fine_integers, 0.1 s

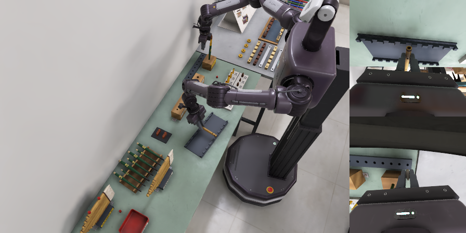R 564 -424 877, 1 0 -100, -6 -100 0, 10. L 443 151 834, -41 16 -90, -36 -93 0, 12. Base. Camera 331 986 2220, 17 -52 -84, -96 -27 -3
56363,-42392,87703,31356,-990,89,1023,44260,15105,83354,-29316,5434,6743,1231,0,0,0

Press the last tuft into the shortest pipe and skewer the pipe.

56294,-42309,93690,31361,-989,-7,16,44274,15002,85906,-29357,5588,6600,0,-2,-9,1
